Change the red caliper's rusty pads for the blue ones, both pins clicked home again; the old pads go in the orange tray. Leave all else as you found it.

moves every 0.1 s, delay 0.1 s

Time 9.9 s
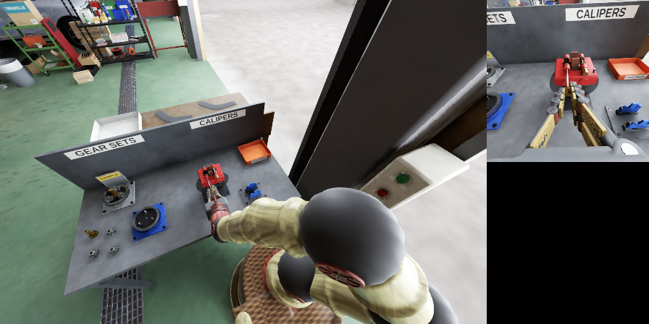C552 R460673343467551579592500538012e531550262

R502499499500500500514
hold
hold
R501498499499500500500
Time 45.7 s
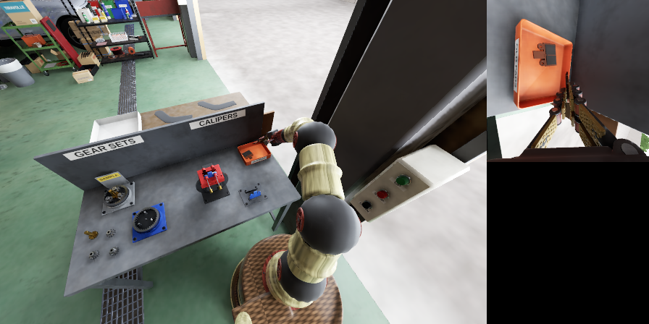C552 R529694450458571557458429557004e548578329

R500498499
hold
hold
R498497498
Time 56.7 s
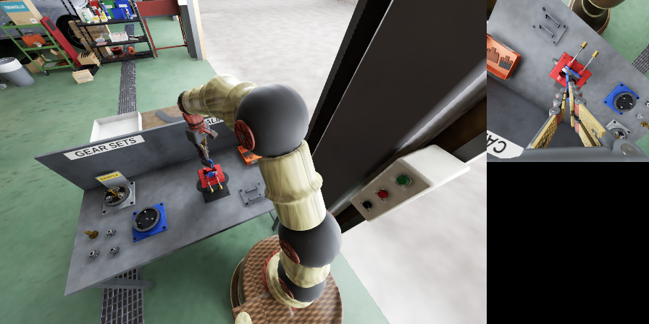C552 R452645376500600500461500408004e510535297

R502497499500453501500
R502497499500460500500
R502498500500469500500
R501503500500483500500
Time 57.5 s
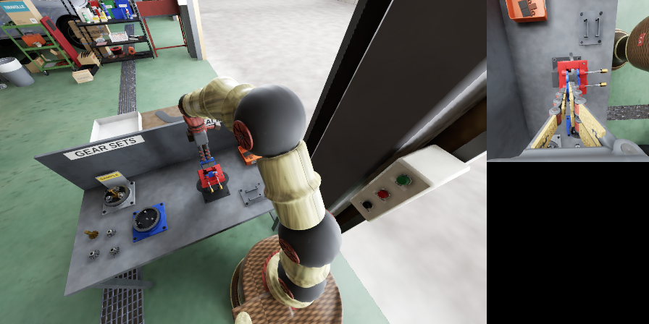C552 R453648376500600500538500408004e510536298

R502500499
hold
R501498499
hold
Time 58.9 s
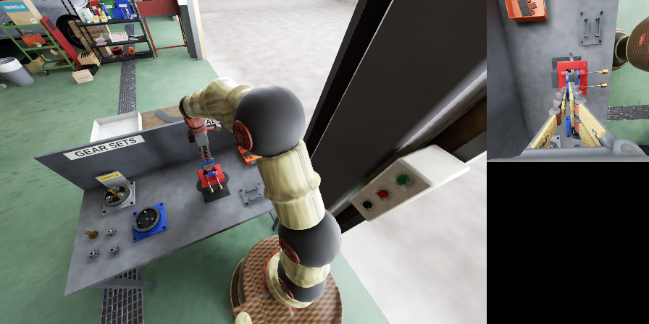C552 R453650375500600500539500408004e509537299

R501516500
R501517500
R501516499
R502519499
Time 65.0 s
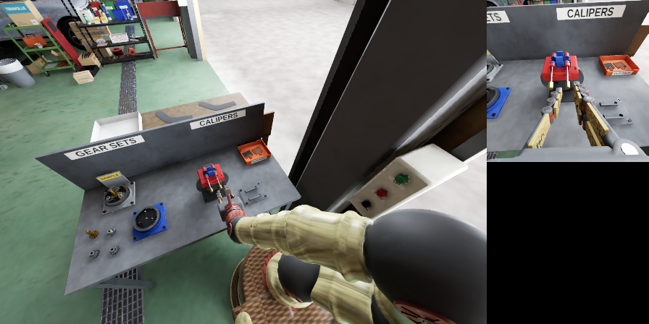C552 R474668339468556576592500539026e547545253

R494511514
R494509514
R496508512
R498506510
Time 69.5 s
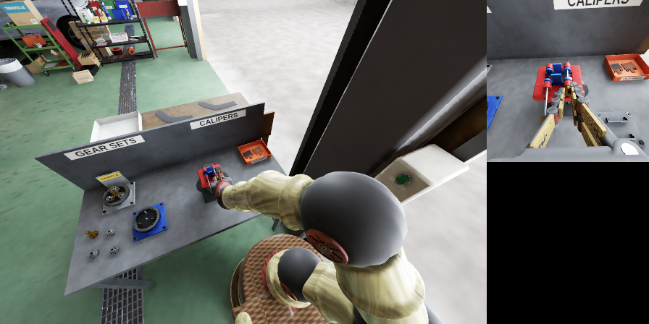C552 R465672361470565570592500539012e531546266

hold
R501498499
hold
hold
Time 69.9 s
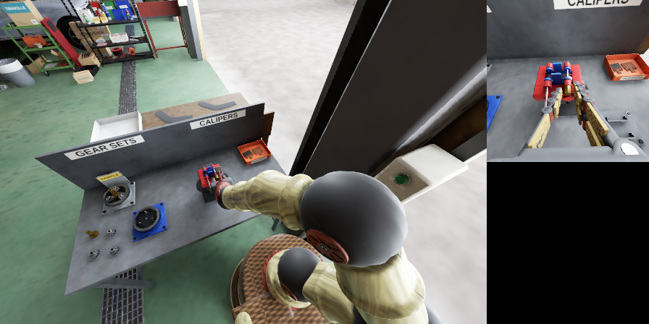C552 R465672361471565570592500539026e531546266

hold
R503489494502500501500
R504481486503500502500
R499480473505500502500
R492487464506500503500
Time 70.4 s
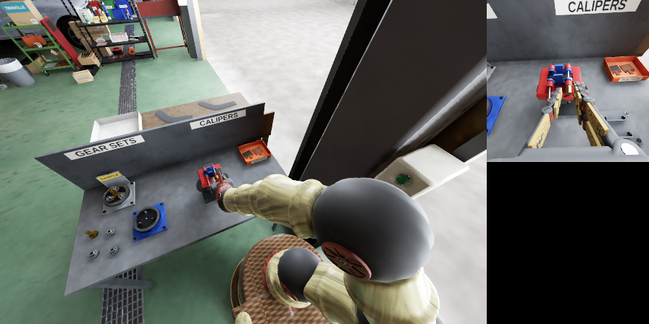C552 R466668357470563572592500539026e534544262

R487496463506500502500
R487503469505500502500
R491511480
R496516491
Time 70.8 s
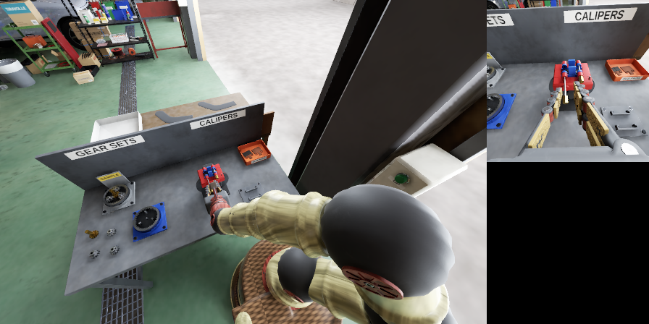C552 R460667344468556577592500538026e536544260

R499517498
R500515500
R501509500
hold
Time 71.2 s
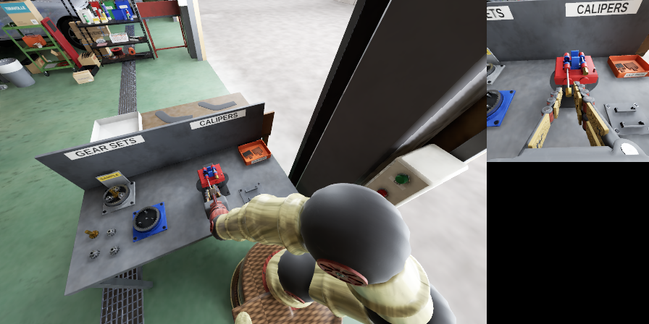C552 R459674343468556577592500539026e531547262

hold
R501498499500500500474
hold
hold
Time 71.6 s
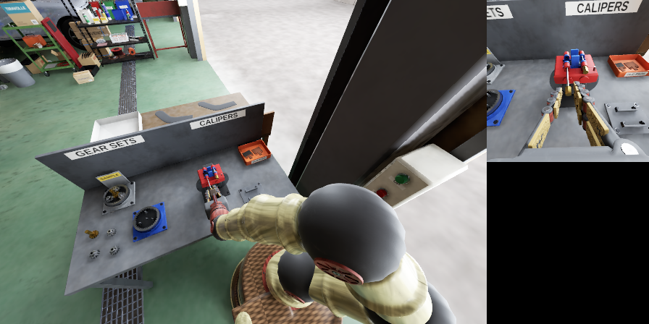C552 R459675343468556577592500539026e530548263

hold
hold
hold
hold
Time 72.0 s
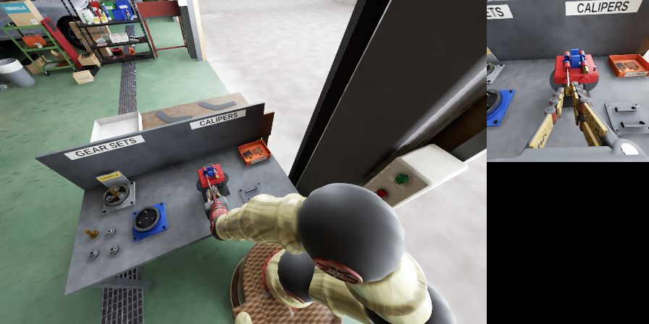C552 R459675343468556577592500539013e530548263

hold
hold
hold
hold
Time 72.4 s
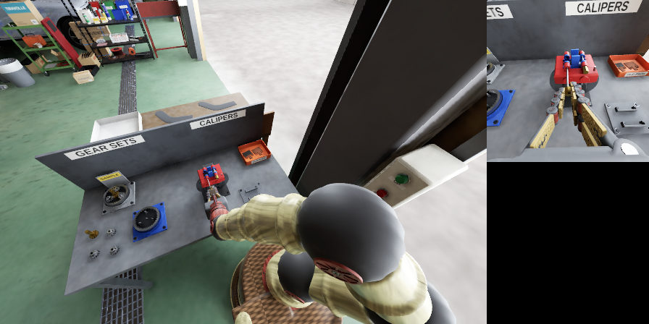C552 R459675343468556577592500539012e530548263

hold
R501496501498500499500
R500494502495500498500
R498492506493500498500
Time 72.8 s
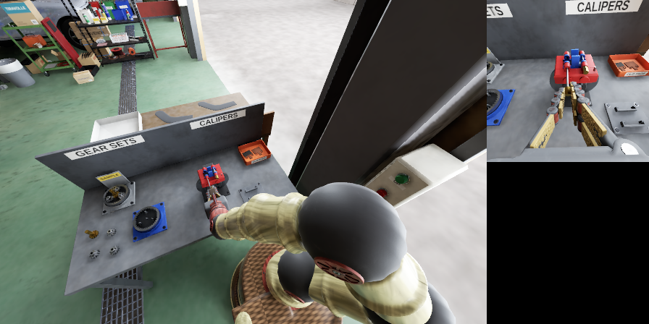C552 R459674343469558575592500539012e530547263

R496493510494500498500
R495495515496500498500
R494497517
R494497518
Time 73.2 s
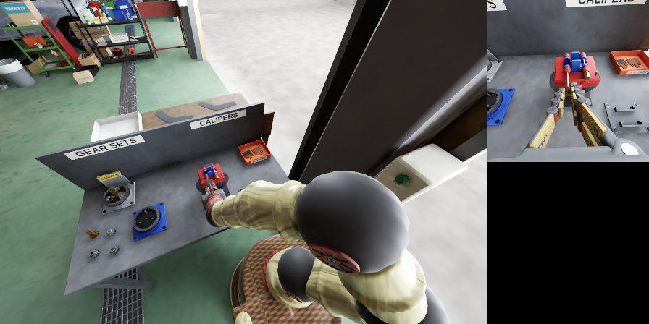C552 R457672348471565570592500539012e529544265

R492498520
R490497525
R489498526
R491498521
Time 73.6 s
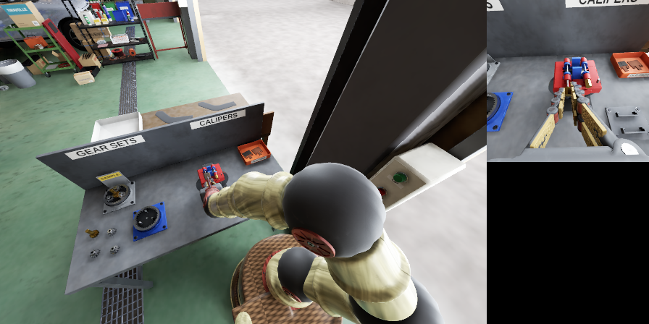C552 R454672355471565570592500539012e525544269

R494498515
R496498511
R496498510
hold
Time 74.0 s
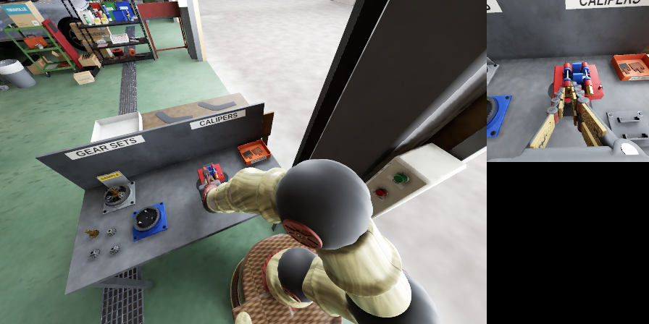C552 R453672358471565570592500539012e523545272

hold
R499498504
R501498499
R501498498
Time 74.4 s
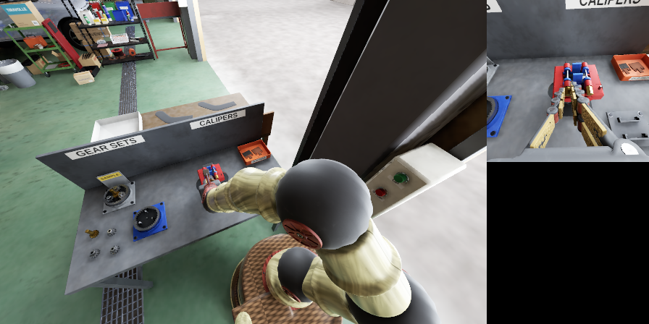C552 R453672358471565570592500539012e523545271

R502498498
hold
hold
hold
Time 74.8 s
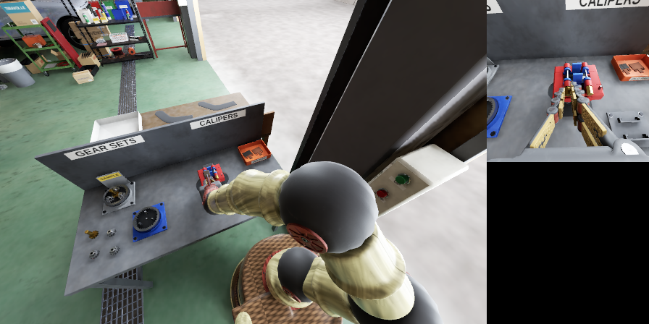C552 R454672356471564571592500539012e525545269

R501498498500500500514
hold
hold
hold
hold
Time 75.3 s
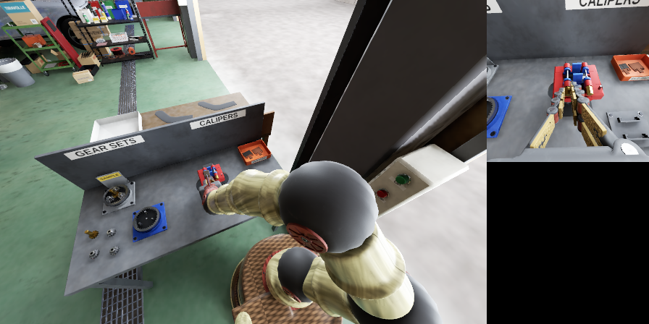C552 R454672356471565571592500538012e524545269

hold
hold
hold
hold
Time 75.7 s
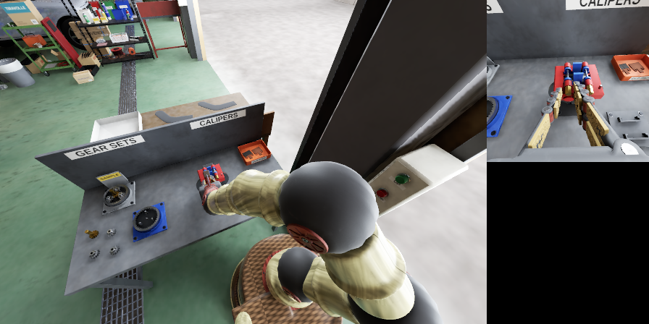C552 R454672356471565571592500539026e525545269

hold
R506490490500500501504
R510480481500500501540
R516468475500500500540
R521461474500500500540
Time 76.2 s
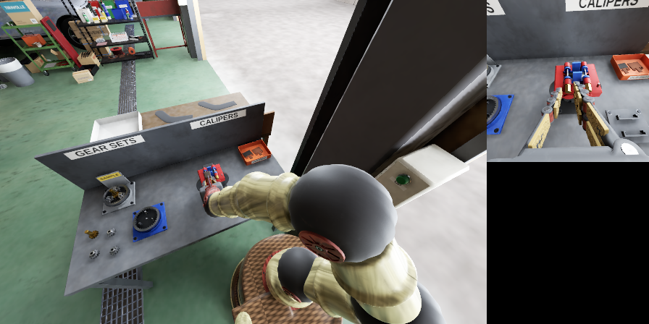C552 R456669352470564570592500539026e529542265

R523457475500500500540
R523457477500500500540
R519465482500500499540
R514475487500500499533
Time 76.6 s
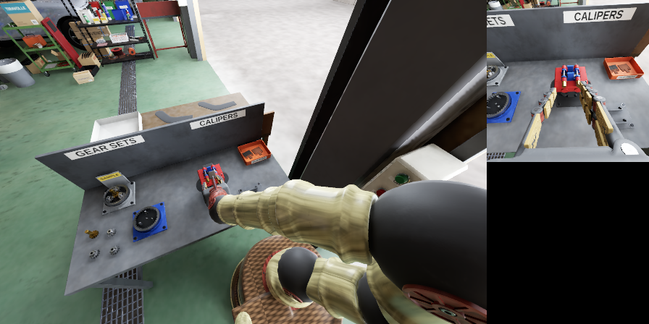C552 R464653343470564571592501539057e545533254

R508486493
R504492497
hold
hold
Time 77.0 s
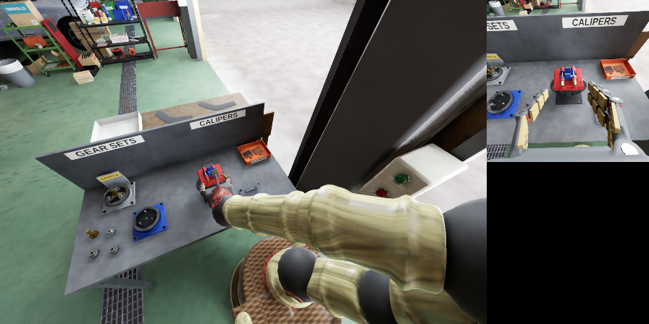C552 R467646339470564571592500539090e552531250

hold
hold
hold
hold
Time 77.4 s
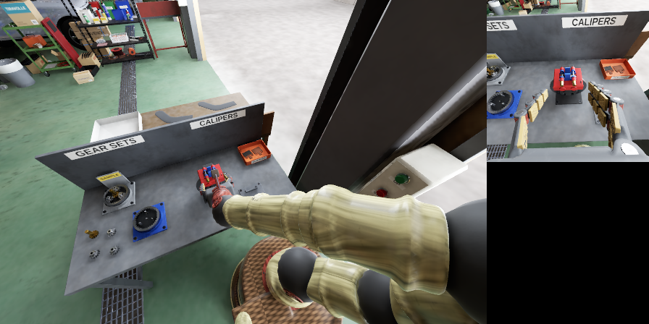C552 R467646339471564571592500539090e552530250

hold
hold
hold
hold
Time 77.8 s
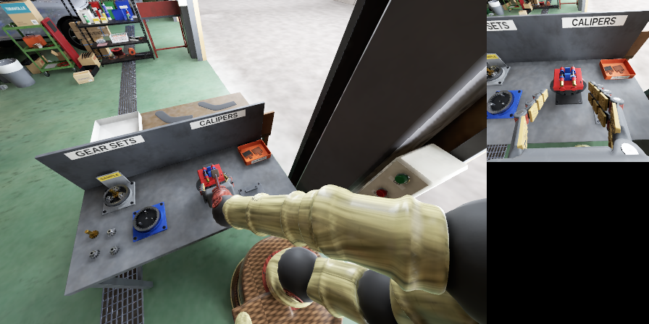C552 R467646339471564571592500539090e552530250

done
